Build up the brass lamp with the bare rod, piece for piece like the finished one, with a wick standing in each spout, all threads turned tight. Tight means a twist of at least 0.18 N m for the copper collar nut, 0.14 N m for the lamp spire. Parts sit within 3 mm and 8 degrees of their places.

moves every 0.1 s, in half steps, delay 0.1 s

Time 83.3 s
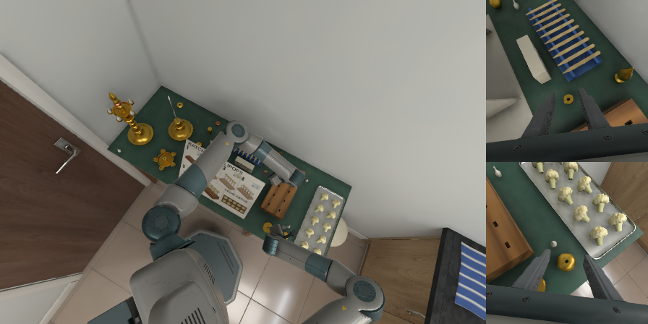C570 R582792257547587515531500405068e605682208 L558795343469586540579500562047e507706350

hold
hold
L499496498
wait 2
L499506498
L499518498
L499538498
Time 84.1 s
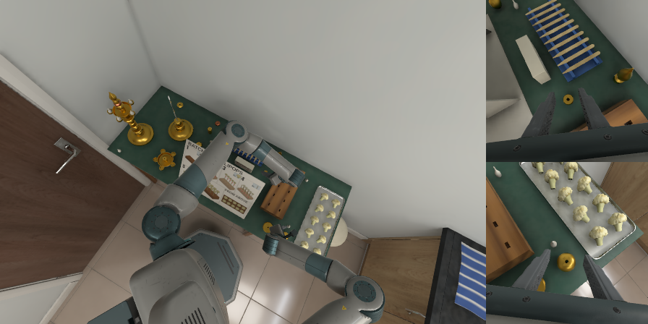C570 R582792257547587515531500405068e605682208 L558795344469587540579499562047e506706350

L501552497
L501554497
L501544497e510524487
L499530498e508514490
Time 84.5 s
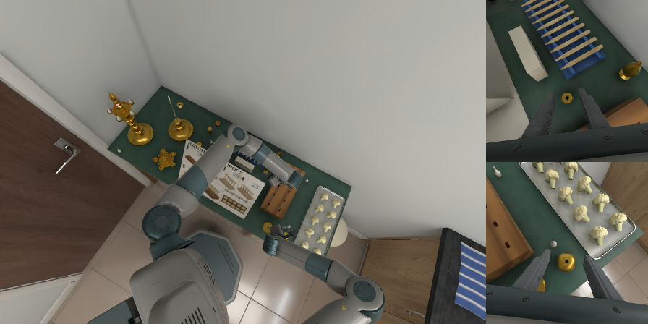C570 R582793257547587515531500405068e605682208 L558803344469586540579500562047e507711349

L499518498
hold
hold
hold
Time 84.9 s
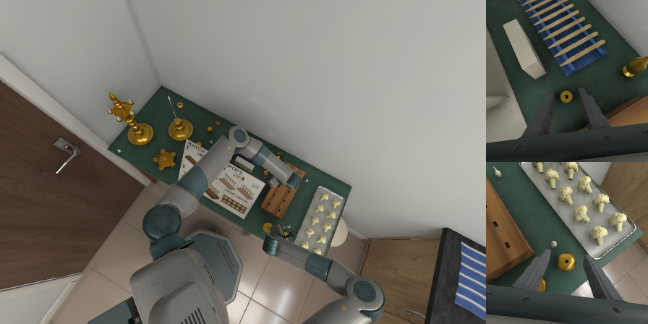C570 R582792257547587515531500405068e605682208 L558806344469586540579500562047e508712348

L499498498500500500460
L499498498500500500460
L499498498500500500474
hold
